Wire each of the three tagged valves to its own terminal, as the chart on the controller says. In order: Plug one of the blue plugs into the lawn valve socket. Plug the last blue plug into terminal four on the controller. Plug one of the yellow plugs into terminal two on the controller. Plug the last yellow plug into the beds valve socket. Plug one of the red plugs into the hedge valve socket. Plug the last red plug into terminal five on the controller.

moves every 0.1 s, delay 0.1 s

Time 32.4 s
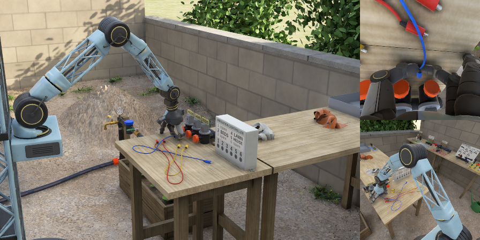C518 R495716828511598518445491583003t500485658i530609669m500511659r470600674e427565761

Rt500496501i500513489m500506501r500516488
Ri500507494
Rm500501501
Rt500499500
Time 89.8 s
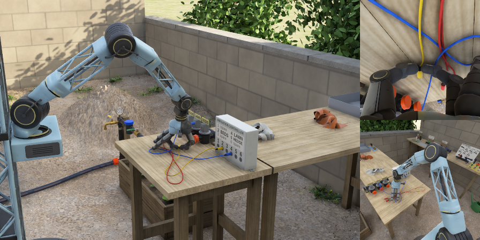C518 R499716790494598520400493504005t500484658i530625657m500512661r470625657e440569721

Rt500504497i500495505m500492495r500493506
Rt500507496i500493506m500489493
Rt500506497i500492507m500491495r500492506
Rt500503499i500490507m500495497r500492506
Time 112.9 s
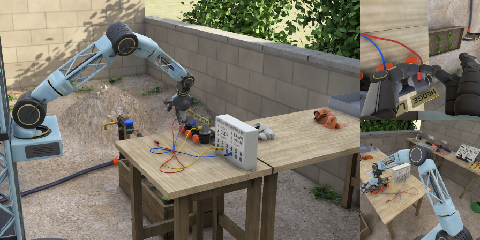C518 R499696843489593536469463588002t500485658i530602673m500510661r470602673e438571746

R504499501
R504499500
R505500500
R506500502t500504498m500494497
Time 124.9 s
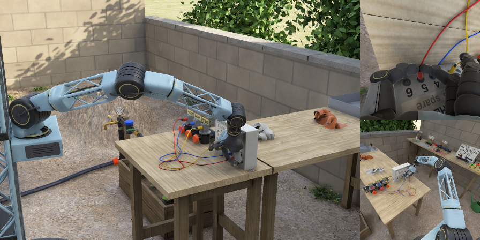C518 R557708734495591541447463576002t500485658i530603673m500510661r470603672e454604688

R501498505i500499500r500499500
R500497507
R499497508i500501499r500501499
R500497508i500504498r500504498
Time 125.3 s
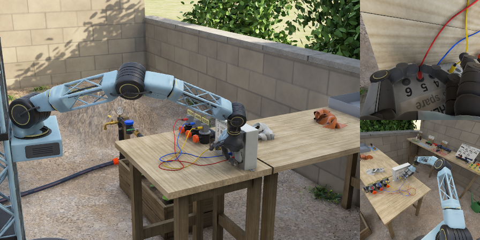C518 R558707735495591541447463576002t500485658i530602673m500510661r470602673e454603688

R503497507500500500500i500505497m500494496r500505497
R506498506i500505497r500505497
R508498507i500504497r500504498
R509498508i500503498r500503498
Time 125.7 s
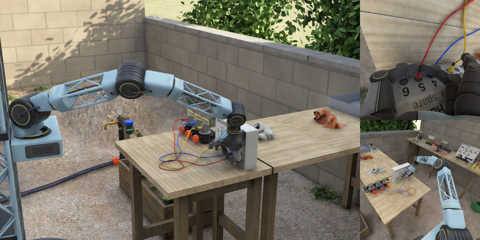C518 R558707736495591541448463577002t500485658i530606670m500510661r470607670e454603689

R500500500500500500500r500502499
R500500500i500502499
hold
hold
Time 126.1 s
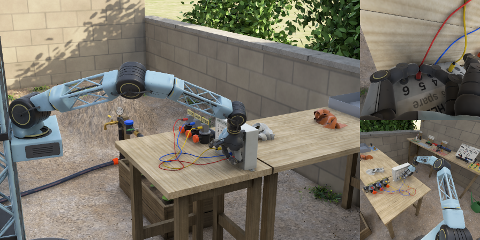C518 R558707736495591541448463577002t500485658i530609668m500510661r470610668e454603689

hold
R500500501
hold
R500500500
R498500499
R498500500
hold
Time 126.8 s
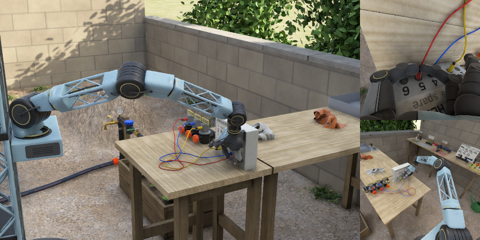C518 R558707736495591541448463577002t500485658i530611668m500510661r470610668e454603689

Rm500493496
Rt500504498i500498502r500498501
Ri500496503m500492495r500497502
R499500500t500503499i500499501m500494496r500499500
R500500500t500499500i500508494m500501498r500508494
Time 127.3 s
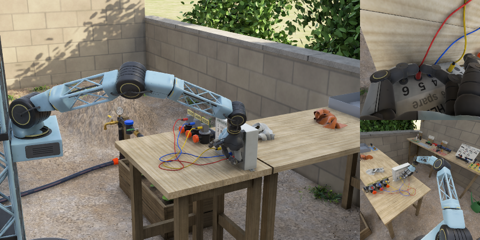C518 R558707736495591541448463577001t500485658i530610668m500510661r470609669e454603689

Rt500495500i500514490m500507499r500515489
R500500500t500494500i500514489m500508499r500515489
Rt500493501i500509492m500508500r500509493
Rt500496500m500504500r500504497
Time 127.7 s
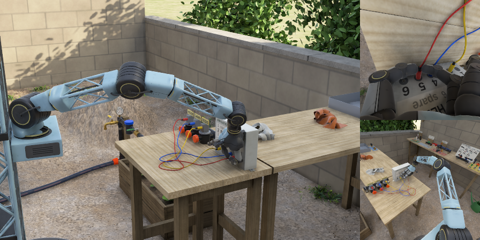C518 R558707736495591541448463577007t500483657i530619662m500513660r470618662e454604689

Rt500499500i500503497
R499495500i500503497
R498488499i500503497
R493475496499500499500
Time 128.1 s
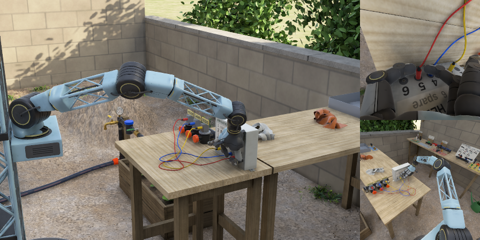C518 R558707736495591541448463577017t500479657i530620661m500519660r470625657e454603689

R487464493497500499500t500499500i500503497m500501500
R479455489496500498500t500496500i500503497m500504500
R474453487496500498500t500492500i500503497m500508500
R470454485495500498500t500490501m500510500
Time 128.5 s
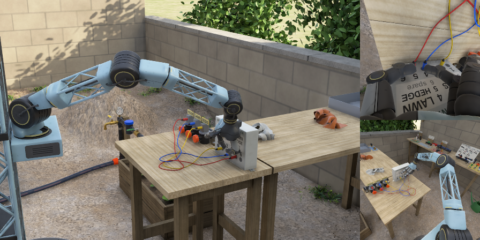C518 R553693734497593538447467578018t500478658i530617664m500520660r470625657e447589687

R468456484495500498500t500488502i500505496m500511500
R470462485496500498500t500489502m500510502
R473469485497500499500m500507501
R480480489497499500500i500505496
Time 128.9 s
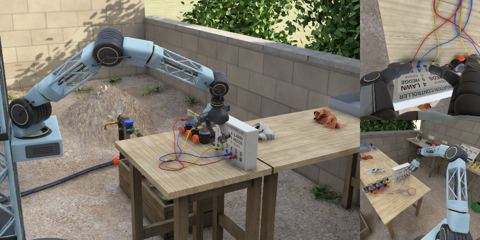C518 R540674727501595532446474580042t500467659i530618663m500532661r470625657e433568684

R487489494i500505496
R493496497
hold
R500499500i500502498
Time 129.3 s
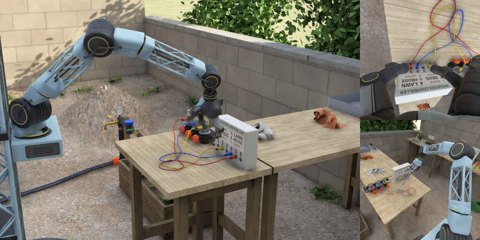C518 R534669723502596529445477580050t500462660i530623658m500535661r470625657e426561684

hold
hold
hold
hold
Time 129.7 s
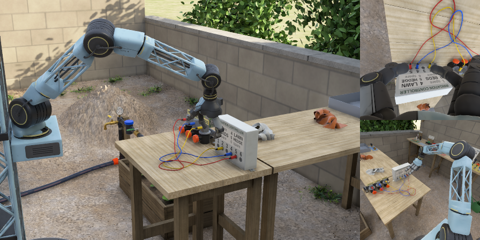C518 R534669723501596529445476580050t500462660i530623659m500536661r470625657e426561684

hold
hold
hold
hold
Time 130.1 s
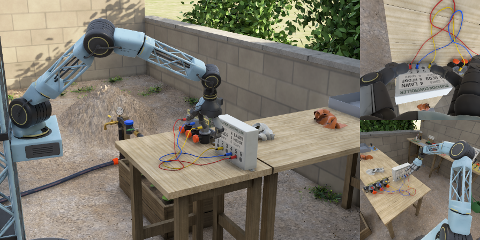C518 R534669723501596529445476580050t500462660i530623659m500536661r470625657e426561684

hold
hold
hold
hold
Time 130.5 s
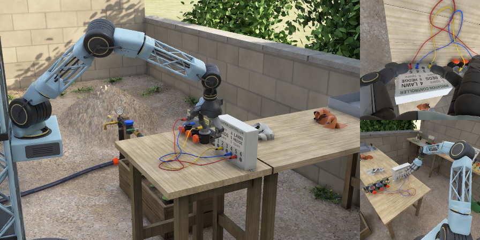C518 R534669723501596529445476580050t500462660i530623659m500536661r470625657e426561684

done
